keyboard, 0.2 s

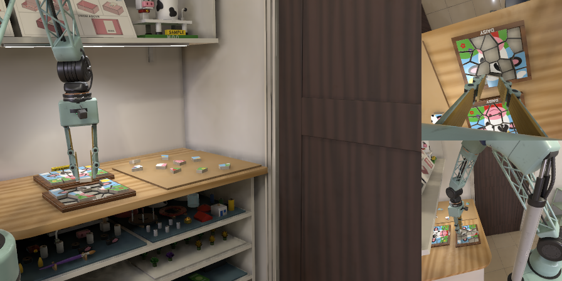R -431 355 1407, 1 100 2, -96 2 -29, 40. Base. Camera 425, -1 18 98, 100 3 0

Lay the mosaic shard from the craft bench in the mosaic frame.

> a6 f2 s7 q2 x10
